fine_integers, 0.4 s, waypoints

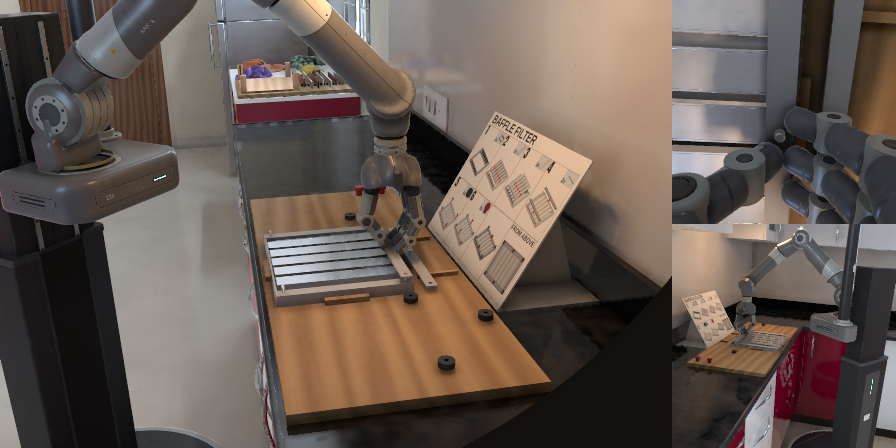R 559 300 75, 0 1 -100, 77 64 1, 0, tips 0 -13 176, 30 9 178, 0 9 178, -30 10 178. Base. Camera 1110 -828 586, -48 80 -36, 86 50 -3
55906,30028,7520,-13290,-28453,-138,0,0,-1307,17570,3034,901,17840,0,947,17768,-3034,952,17800,0,0,0

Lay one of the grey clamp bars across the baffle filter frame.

55874,30063,6701,-13283,-28451,-137,0,0,499,16628,3034,-202,17350,0,-34,17373,-3034,-31,17352,6,2,0
